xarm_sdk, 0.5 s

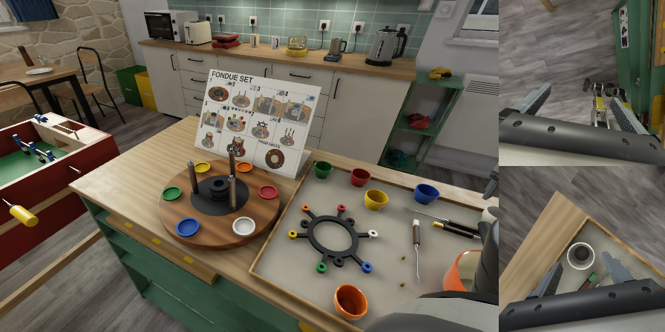R 80 -800 77, -5 -24 -97, -97 23 0, 74. L 330 330 286, 0 0 -100, 0 -100 0, 110. Base. Head -34 37. Camera 112 -49 505, 66 -45 -61, -56 -83 0
right.set_servo_cartesian([80.4, -800.2, 77.2, -180.0, -14.2, -103.0])
right.set_gripper_position(574)
left.set_servo_cartesian([329.9, 329.7, 285.9, 180.0, 0.0, 0.1])
left.set_gripper_position(850)
base.move(0.0, 0.0, 0.0)
head.move(-34.3, 37.3)

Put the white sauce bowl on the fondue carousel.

right.set_servo_cartesian([80.8, -806.3, 53.4, -180.0, -14.2, -103.0])
base.move(0.0, 0.1, 0.0)
